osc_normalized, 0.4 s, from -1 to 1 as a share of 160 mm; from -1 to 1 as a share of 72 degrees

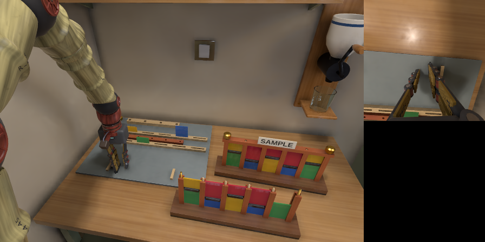R 424 372 859, -1 1 -100, -61 79 1, 26. Base. Camera 119 -228 1490, 61 55 -57, 66 -75 -2

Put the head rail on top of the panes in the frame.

[-0.059, 0.069, 0.055, 0.000, 0.000, 0.000, 0.61, 0.000, 0.000, 0.000]
